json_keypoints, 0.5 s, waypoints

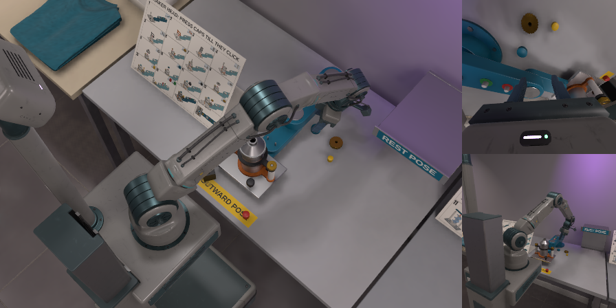R 615 -116 142, -17 28 -95, -87 -50 1, 52. Base. Camera -160 -522 1555, 32 33 -89, 68 -73 -3
{"arm": {"points": [635.3, -149.3, 255.9, 646.0, -98.2, 142.1, 583.9, -134.0, 142.8]}, "base": [0.0, 0.0, 0.000]}

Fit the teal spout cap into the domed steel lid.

{"arm": {"points": [681.8, -168.9, 186.0, 702.9, -112.9, 76.0, 633.8, -132.1, 76.3]}}
